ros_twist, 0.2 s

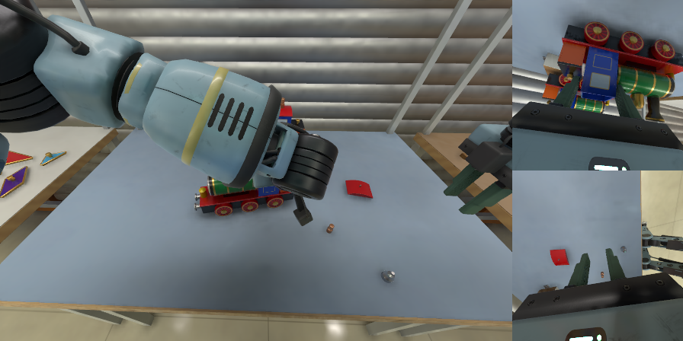R 445 -362 179, 0 1 -100, -100 3 0, 30. L 545 -17 130, 67 17 -72, -23 97 2, 63. Base. Camera 224 4 443, 73 3 -69, 4 -100 0

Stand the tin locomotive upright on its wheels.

right_twist: {linear: {x: 0.000, y: 0.000, z: 0.000}, angular: {x: 0.00, y: 0.00, z: 0.00}}
right_gripper: {position: 0.030}
left_twist: {linear: {x: 0.000, y: 0.000, z: 0.005}, angular: {x: 0.00, y: 0.00, z: 0.00}}
left_gripper: {position: 0.070}
cmd_vel: {linear: {x: 0.000, y: 0.000}, angular: {z: 0.00}}
